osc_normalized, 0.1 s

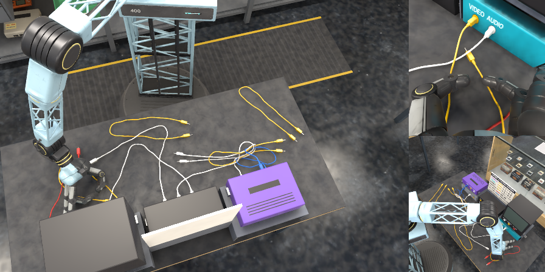R 757 -218 12, 53 50 -69, 77 -63 14, 22, tips 0 -25 157, 30 125 157, 0 20 160, -30 123 159. Base. Camera 1095 138 1374, -41 5 -91, 0 100 6

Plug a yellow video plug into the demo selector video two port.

[0.003, -0.002, 0.049, -0.012, 0.012, 0.000, 0.70, 0.000, 0.000, 0.000, 0.000, 0.000, 0.000, 0.000, 0.000, 0.000, 0.000, 0.004, -0.009, 0.000, 0.000, 0.000]
